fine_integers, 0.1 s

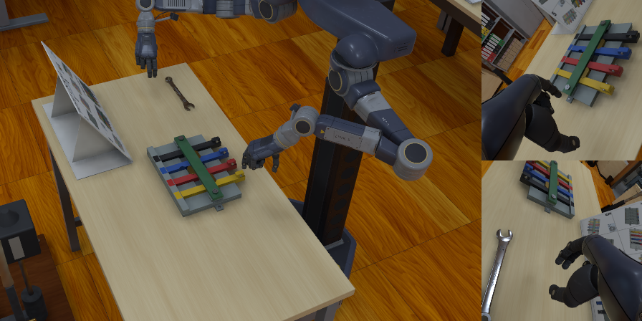R 444 -438 972, 0 0 -100, 36 93 0, 35, tips 14 22 124, 24 71 125, 7 71 126, -10 40 66, -22 39 59. L 345 195 1012, 0 0 -100, -84 54 0, 50, tips 15 -2 124, 15 -92 126, 7 -43 74, -10 -40 66, -22 -39 60. Base. Camera 1056 1321 2307, -36 -63 -69, -89 45 5
44370,-43829,97238,5715,30883,21,3471,1447,2155,12417,2375,7123,12500,677,7130,12565,-960,4020,6620,-2162,3885,5934,34499,19535,101241,-15058,27566,19,5047,1523,-208,12430,1495,-9199,12571,653,-4310,7379,-984,-3985,6588,-2154,-3931,5996,0,0,0

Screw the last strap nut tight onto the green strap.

done
